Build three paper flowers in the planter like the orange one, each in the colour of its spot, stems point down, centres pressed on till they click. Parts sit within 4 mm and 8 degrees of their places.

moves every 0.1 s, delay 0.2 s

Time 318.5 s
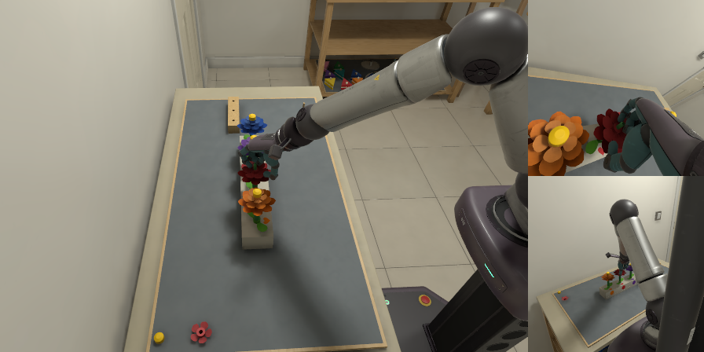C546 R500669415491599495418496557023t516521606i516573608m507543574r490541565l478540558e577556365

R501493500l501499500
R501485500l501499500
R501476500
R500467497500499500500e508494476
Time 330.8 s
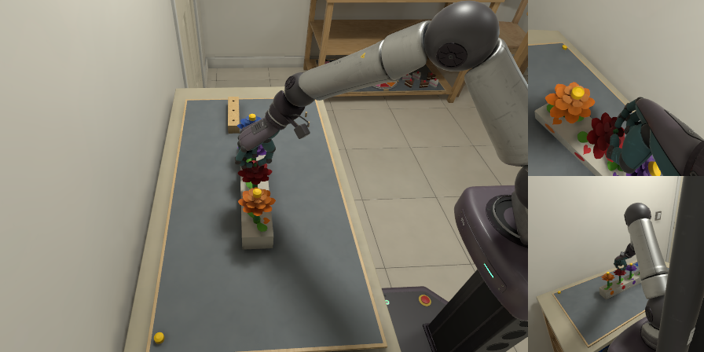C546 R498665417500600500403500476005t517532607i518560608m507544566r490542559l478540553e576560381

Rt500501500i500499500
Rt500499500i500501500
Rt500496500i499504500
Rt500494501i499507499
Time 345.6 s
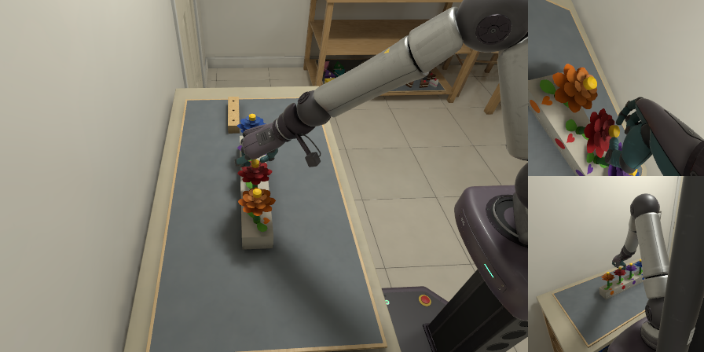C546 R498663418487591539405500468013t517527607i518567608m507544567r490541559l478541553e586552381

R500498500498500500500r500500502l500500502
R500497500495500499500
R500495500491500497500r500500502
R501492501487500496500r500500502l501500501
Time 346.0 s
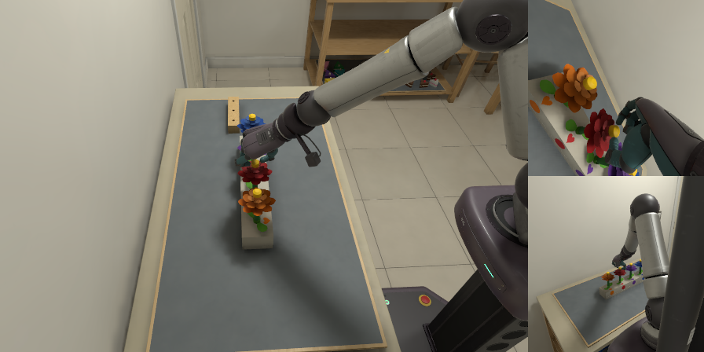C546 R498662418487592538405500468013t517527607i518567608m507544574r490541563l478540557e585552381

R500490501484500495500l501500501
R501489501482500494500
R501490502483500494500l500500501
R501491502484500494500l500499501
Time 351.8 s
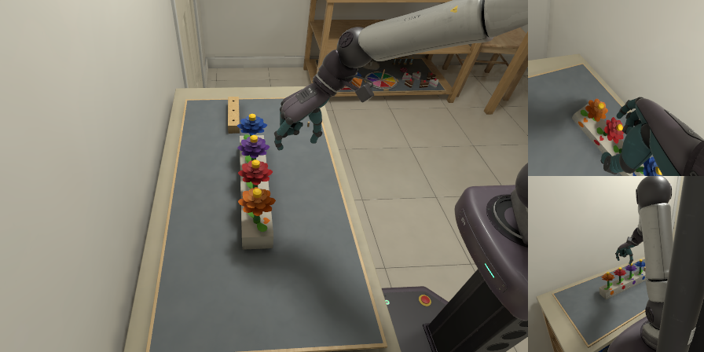C546 R522635407500600500405500469045t515506622i515588622m506543574r490540566l479539559e605539370

hold
hold
hold
hold
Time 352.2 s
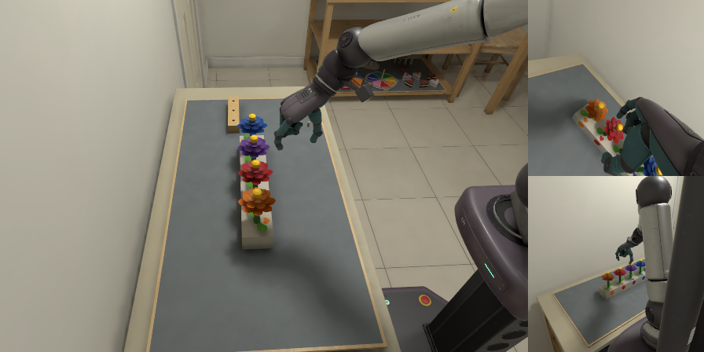C546 R522635407500600500405500469045t514506621i515588622m506543574r490540566l479539559e605539370

hold
hold
hold
hold
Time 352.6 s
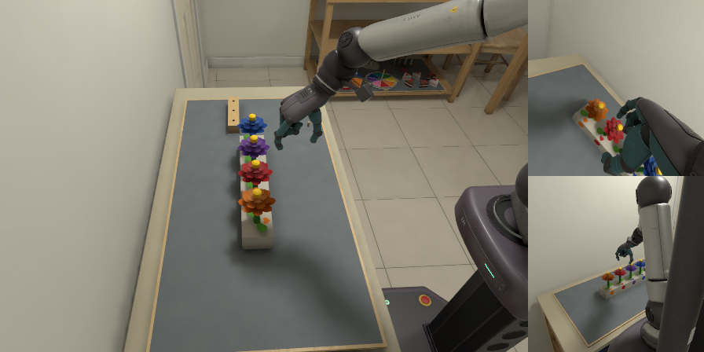C546 R522635407500600500405500469045t515506621i515588622m506543574r490540566l479539559e605539370

done
